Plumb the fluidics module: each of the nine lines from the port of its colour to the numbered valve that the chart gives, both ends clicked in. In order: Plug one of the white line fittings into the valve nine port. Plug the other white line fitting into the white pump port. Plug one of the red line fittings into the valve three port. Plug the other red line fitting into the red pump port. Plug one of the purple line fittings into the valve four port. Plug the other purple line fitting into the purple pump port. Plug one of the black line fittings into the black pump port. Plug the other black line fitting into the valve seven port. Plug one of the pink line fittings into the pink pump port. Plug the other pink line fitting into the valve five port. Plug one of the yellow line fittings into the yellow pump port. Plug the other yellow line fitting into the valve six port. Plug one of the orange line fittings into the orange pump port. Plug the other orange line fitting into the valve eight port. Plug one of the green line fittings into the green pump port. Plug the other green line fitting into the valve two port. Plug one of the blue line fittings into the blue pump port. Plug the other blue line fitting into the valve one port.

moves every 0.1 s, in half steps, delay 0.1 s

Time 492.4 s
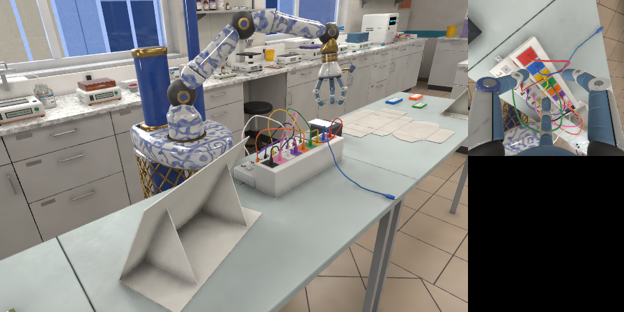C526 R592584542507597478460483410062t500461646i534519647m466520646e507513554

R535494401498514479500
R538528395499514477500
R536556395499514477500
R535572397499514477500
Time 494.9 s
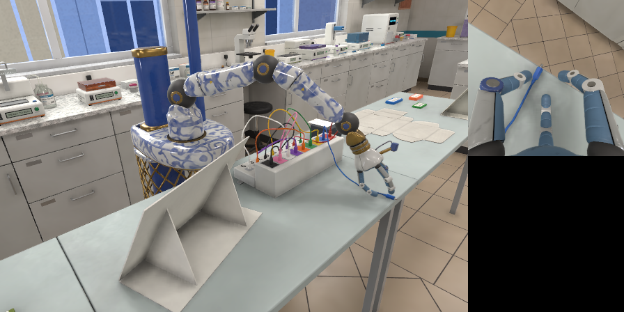C526 R618641468548583470432513428048t500466646i527515649m473516648e525547518

Ri492496500m507496501
Ri490495499m509495500
Ri489494497m510494498
Ri489494497m511494497
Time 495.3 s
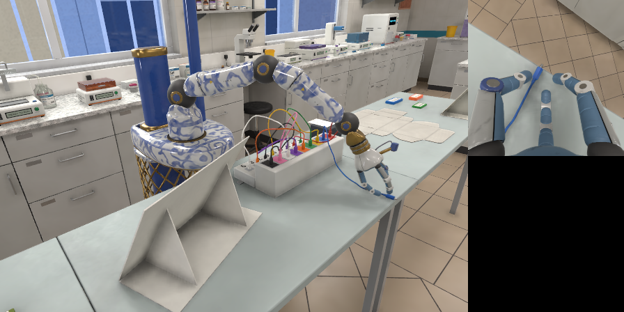C526 R618641468548583470432513428034t500466646i517510649m482510650e525547518

Ri492495498m509495497
hold
Rm503498499
R500502500
R504506499497502504500
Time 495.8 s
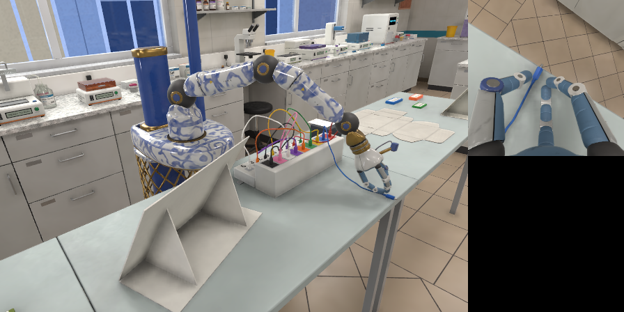C526 R618641468548583470432513428019t500466646i507504647m492505647e525547518

R508514500492504509500
R515522499489506516500
R517526497486506520500
R516524499487506516500
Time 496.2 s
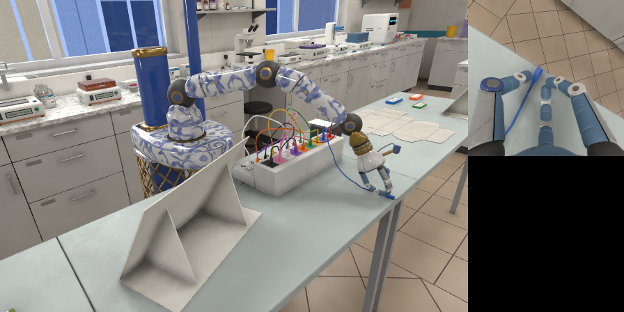C526 R619644468541584466430506429018t500466646i507504647m492504647e528554521

R510518500489504512500
R504510501
hold
R500500500
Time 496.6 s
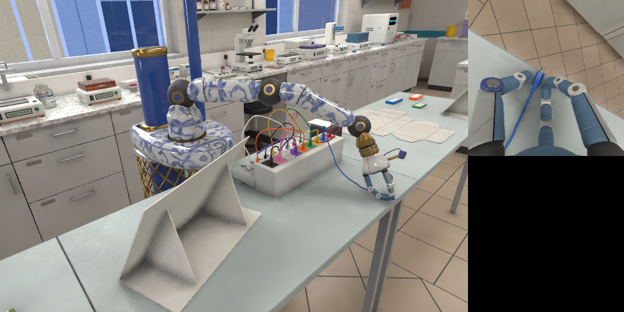C526 R621648467532585459428494431018t500466646i507504647m493504646e529568522

Rm501500501
Rt500508500
Rt500508504m501499501
Rt500508504m500499501
Rt500509502m499500500
